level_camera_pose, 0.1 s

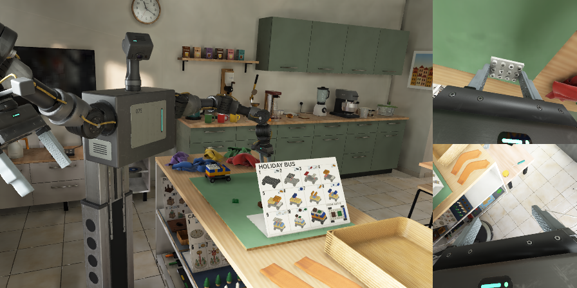R -293 213 547, 55 83 0, -8 6 -99, 110. L 316 591 1814, 17 98 9, -45 0 89, 63. Base. Camera 702, 1 26 97, 100 -5 0
R427553387555583500492506401110 L579648704517598509455500589063 B500500500

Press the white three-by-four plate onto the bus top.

L566646703516598508457500590053
